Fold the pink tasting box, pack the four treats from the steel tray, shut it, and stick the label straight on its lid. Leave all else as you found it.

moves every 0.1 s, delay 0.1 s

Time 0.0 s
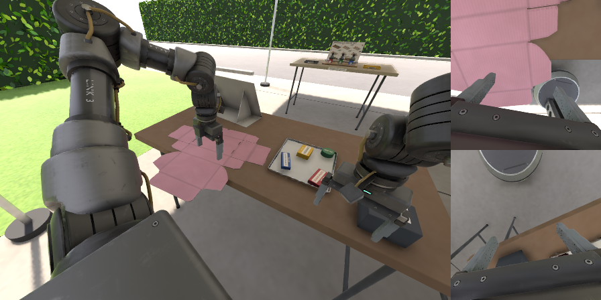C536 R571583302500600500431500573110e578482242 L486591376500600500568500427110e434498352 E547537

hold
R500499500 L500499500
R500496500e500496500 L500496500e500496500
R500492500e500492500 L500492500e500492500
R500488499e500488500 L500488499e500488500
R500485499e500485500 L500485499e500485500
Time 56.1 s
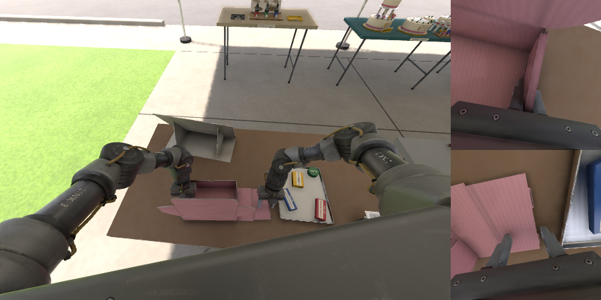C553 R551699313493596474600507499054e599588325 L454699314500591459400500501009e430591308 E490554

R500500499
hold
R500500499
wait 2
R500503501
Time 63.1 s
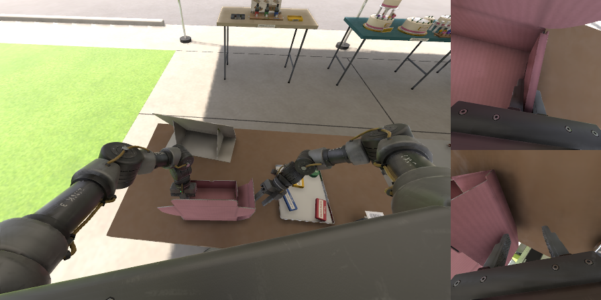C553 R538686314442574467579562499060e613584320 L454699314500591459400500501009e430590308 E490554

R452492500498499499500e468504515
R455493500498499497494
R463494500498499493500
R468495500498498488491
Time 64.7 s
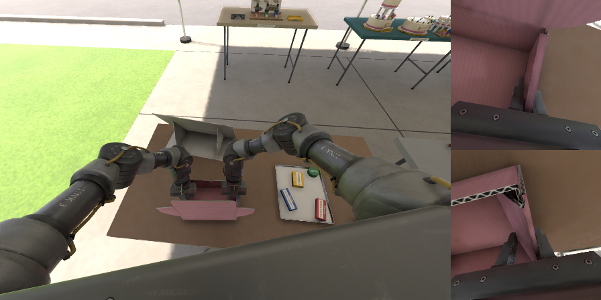C553 R512695314500591459600499499025e554587332 L453699315499592460400499501009e429591308 E490554

R507505499500500501490
R506504499500500500490
hold
R502503499500500500495
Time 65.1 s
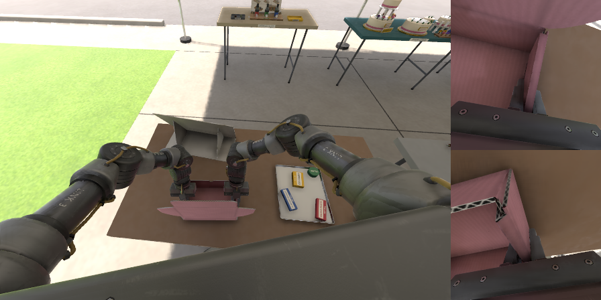C553 R514696314500591459600500499014e556588332 L454699314500591460400500501009e429591308 E490554

hold
hold
R501504499
R501506499
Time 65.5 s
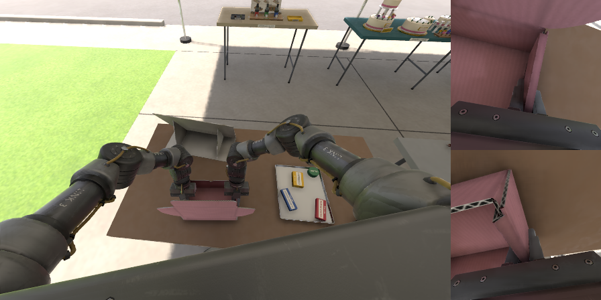C553 R515697314499591459600500499011e556588332 L454699314500591460400500501009e429591308 E490554

R501508499
R501510499
R501511500
R500510500
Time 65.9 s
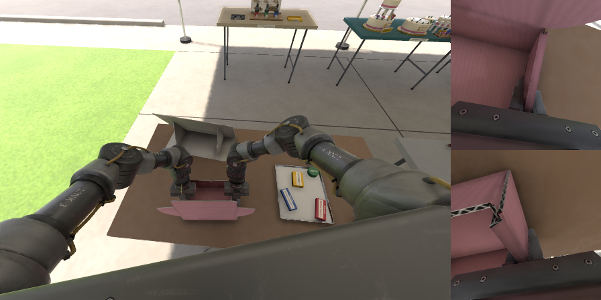C553 R515698314499591459600500499010e555589332 L453699315500592460400500501009e429591308 E490554

R500511500
R500512499
R500511499
hold
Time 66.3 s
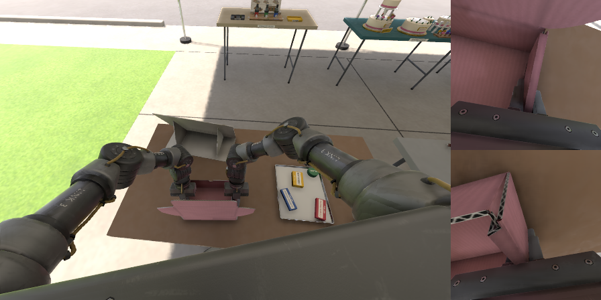C553 R515699315500592460600500500010e555590332 L453699315499592460400500501009e429591309 E490554

hold
hold
R500509498
R500510498
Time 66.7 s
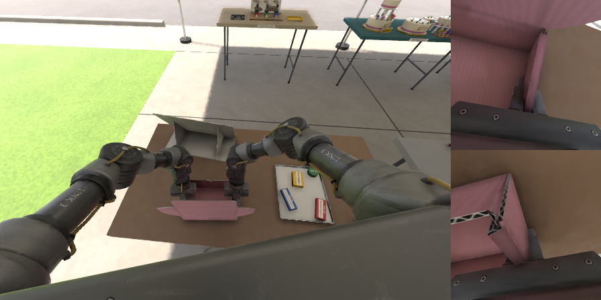C553 R515699315500592461600500500010e555590332 L453699315499592460400500501009e429591309 E490554

R500512498
R500513498
hold
hold
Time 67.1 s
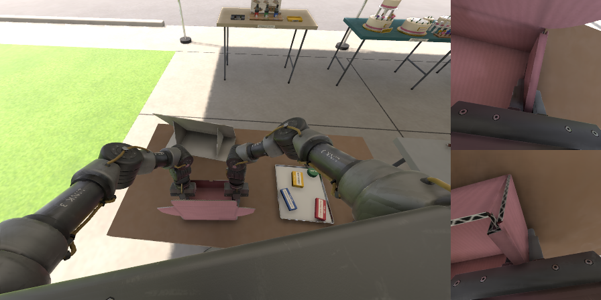C553 R515700316500592462600500500010e555590332 L453699315499592460400500501009e430591309 E490554

R500512497
hold
hold
R499506498498501500495e498501498 L500498500497500499517
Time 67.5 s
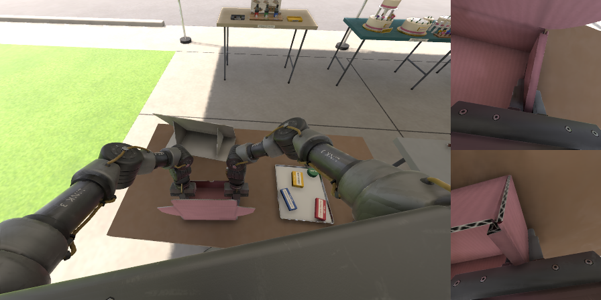C553 R515700316500593462600500500010e555590332 L453699315499592460400500501009e430591309 E490554

R499501500501501501490e501497502 L499494500497500499527
R499499499500500501500e501497502 L499479500
L501461500498499499531
L504444500499499498500
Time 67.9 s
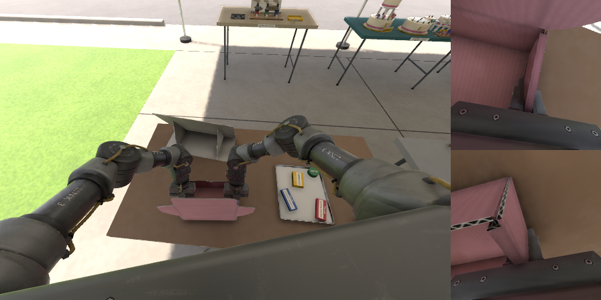C554 R513699315497593464600503500009e558587332 L452695313497591458400497501010e426586309 E490554

L504435502501496496530
L492449504507483499500
L481470505512469503507
L477481506515460504500e436488479
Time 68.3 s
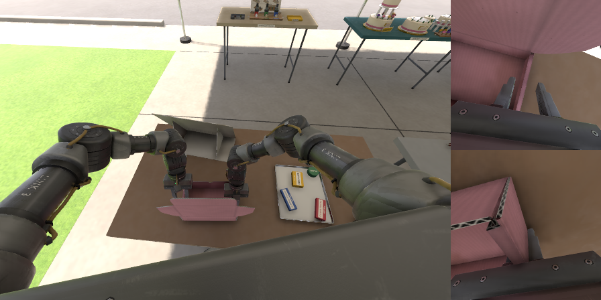C553 R514700315499593464600501500009e554588332 L452675314500593462400496492041e411575312 E490554

L478483507515457503500
L479483506514457501500
L479485505513457499500
L478486506513457497500
